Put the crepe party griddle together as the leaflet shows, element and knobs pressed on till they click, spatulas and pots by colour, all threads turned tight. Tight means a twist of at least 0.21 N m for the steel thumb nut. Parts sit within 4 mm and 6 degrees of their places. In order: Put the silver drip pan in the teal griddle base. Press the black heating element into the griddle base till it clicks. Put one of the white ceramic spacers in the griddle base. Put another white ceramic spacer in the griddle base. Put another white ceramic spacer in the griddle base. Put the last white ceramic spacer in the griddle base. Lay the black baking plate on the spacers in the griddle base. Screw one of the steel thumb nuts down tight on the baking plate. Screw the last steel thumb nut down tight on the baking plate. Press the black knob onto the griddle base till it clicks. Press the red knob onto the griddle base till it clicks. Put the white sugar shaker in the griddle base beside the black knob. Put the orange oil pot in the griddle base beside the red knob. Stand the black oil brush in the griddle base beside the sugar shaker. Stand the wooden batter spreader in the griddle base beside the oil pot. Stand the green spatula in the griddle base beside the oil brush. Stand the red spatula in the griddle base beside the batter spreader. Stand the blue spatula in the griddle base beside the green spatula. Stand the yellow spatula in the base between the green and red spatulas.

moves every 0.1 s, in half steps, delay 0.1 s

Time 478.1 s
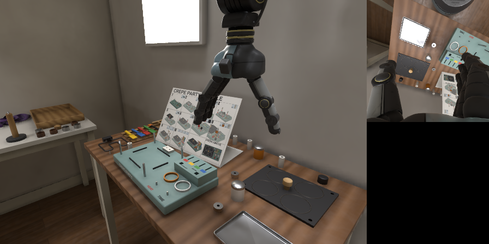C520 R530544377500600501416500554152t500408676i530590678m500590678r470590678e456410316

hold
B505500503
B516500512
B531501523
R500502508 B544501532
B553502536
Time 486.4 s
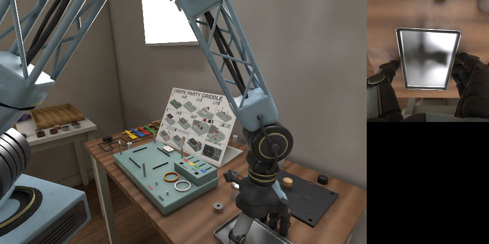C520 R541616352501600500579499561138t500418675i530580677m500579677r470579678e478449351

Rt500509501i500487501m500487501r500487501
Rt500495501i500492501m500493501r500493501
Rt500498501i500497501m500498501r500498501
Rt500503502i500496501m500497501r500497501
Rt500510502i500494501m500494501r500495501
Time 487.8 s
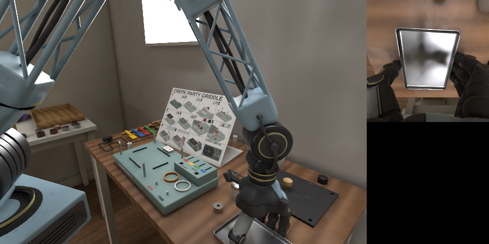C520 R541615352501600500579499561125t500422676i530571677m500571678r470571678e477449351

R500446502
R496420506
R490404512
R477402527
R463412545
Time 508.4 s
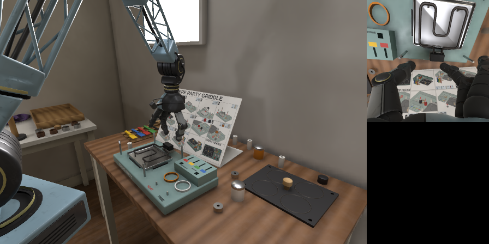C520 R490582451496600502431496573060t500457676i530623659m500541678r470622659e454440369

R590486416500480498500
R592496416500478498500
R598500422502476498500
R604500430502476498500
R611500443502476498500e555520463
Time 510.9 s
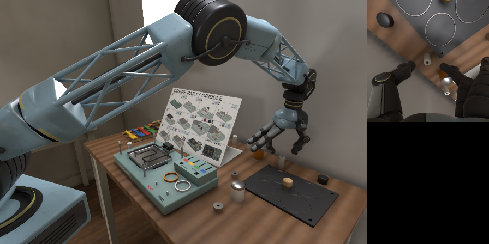C520 R594599439498600508400497508060t500457676i530624657m500541678r470625657e511493365

R498500502
hold
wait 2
R502508504t500503500m500497500
R502520506498498500500t500506500m500494500
R502530508t500510500m500491500
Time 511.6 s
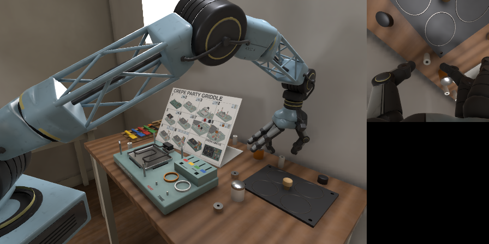C520 R594601440498600508400497507058t500458676i530624657m500539678r470625657e512494366

R502530506t500512500m500489500
R502528502t500512500m500488500
R502524500t500512500m500489500
R500518500t500512500m500489500
R498512500t500502500m500499500
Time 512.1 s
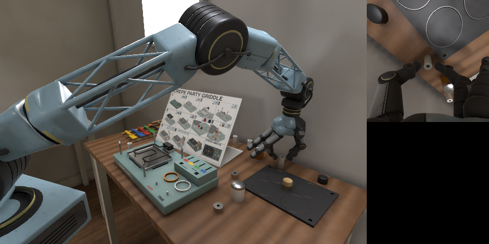C520 R595608441498600507400497507028t500473676i530624657m500524678r470625657e513498368

R498506500t500504499i500498502m500494498r500499501
Rt500507498i500493506m500489497r500495504
R500498498t500510497m500484495r500491507
R500492498i500492506m500487496r500492507
R500470500t500509497i500492506r500492506
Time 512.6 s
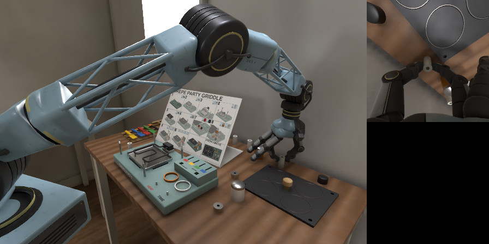C520 R595609441498600507400497507016t500478675i530618662m500518677r470618662e513498367

R498446500500498500500i500492506m500488496r500492506
R492416500500496500500i500492505r500492506
R480396500500492500500i500492505r500492505
R452394501500490500500i500492505m500487495
R424406500500488500500i500492505r500498501
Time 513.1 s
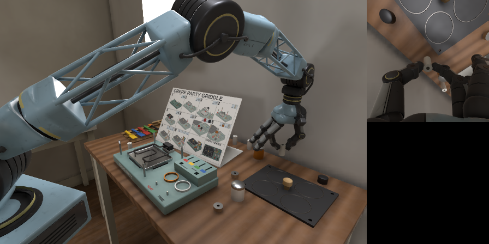C520 R590587441498600507400498501016t500479675i530606671m500518677r470606671e507484364

R400430500500486502500i500493504r500496502
R384454499500484502500i500496502r500495503
R376474499500484502500e443422467
R372486499500484502500i500498501r500496502e445432471
R372494499500484502500e445438477
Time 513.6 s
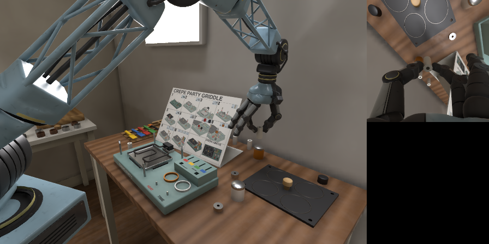C520 R562575441497600507401498489016t500479675i530599675m500518677r470601674e490461356

R372500499500484502500
R370500499500484502500i500498500r500498501
R370500499500484504500
R372500499498484504500
R374500499498486502500i500498501
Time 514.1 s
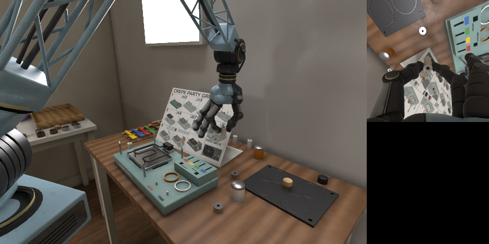C520 R527575440496600506403498474016t500479675i530596675m500518677r470598675e474447352

R374500501500488502500
R380500499500490502500
R410504500500492502500
R440504501
R464504501
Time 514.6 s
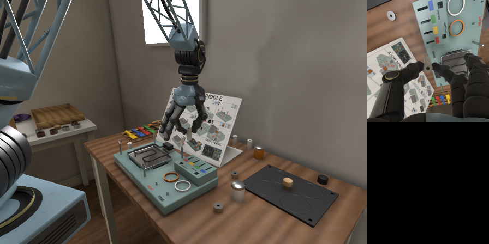C520 R497576440496600506406498465016t500479675i530594676m500518677r470598676e460438352

R478502499
R488500500500498502500
R498500500
hold
hold
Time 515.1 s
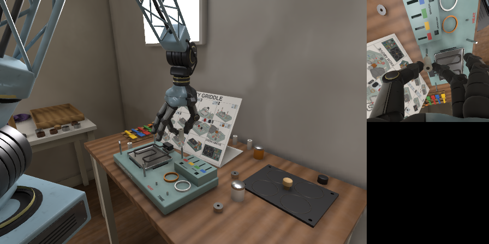C520 R494576440495600506407497464016t500479675i530594676m500518677r470598676e460438352

hold
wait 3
R502498498
hold
R500500500
hold
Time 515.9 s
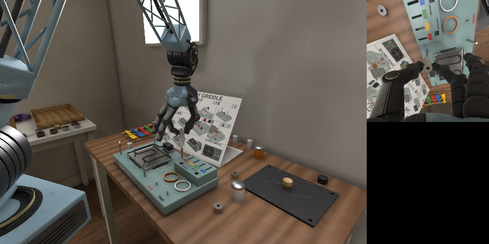C520 R494576440495600506407497464016t500479675i530594676m500518677r470598676e460438351

R500508502498500500500
R500520504496500502500
R498528506496500504500
R498526504
R498520500
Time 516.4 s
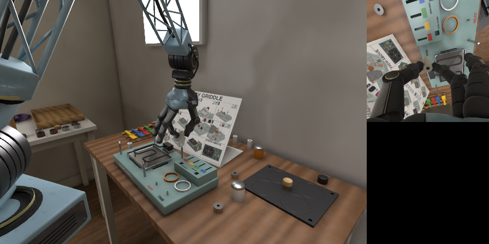C520 R494581441493600503407495464016t500479675i530594676m500518677r470598676e464441354

R500514500
R500512500
R500514500
R500526500
R500546500
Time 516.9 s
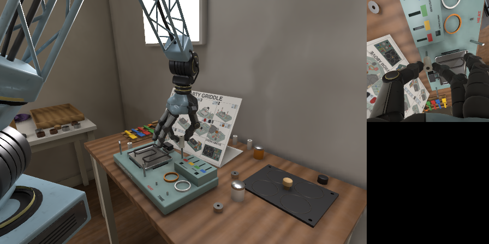C520 R494586441493600503407495464016t500479675i530594676m500518677r470598676e467443356

R500556500
R500554500
R498544500
R498530500
R500516500
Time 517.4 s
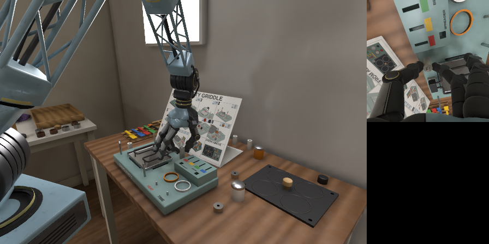C520 R494598441493600503407494464016t500479675i530594676m500518677r470598676e473448361

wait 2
R500502500t500506498m500490496
Rt500502499m500496499
Rt500499500m500501500
R500500500
R500496500t500499500m500501500
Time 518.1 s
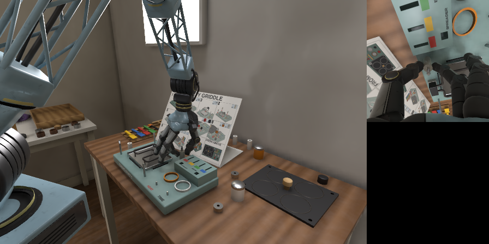C520 R494600441493600503407495464019t500477675i530594676m500520677r470598676e473448362

R500490500t500499500m500501500
R500482500t500497500m500503500
R500474500t500492500i500510495m500507500r500509495
R504468494t500492500i500517491m500509500r500516491
R510466486t500493500i500517491r500516490
